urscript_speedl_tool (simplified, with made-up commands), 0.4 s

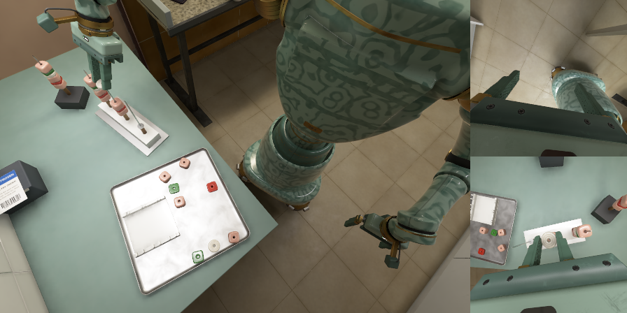R -320 451 406, -27 90 -35, -79 0 62, 28. L 458 739 63, 0 100 0, -84 0 54, 110. Base. Camera 1413, 4 91 41, 100 -5 0

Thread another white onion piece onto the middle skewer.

right: speedl(in_tool([-0.065, 0.001, 0.136, 0.00, 0.00, 0.00]), a=5)
right: rq_move(202)
left: speedl(in_tool([0.000, 0.000, 0.000, 0.00, 0.00, 0.00]), a=5)
left: rq_move(0)
set_base([0.000, 0.000, 0.000])
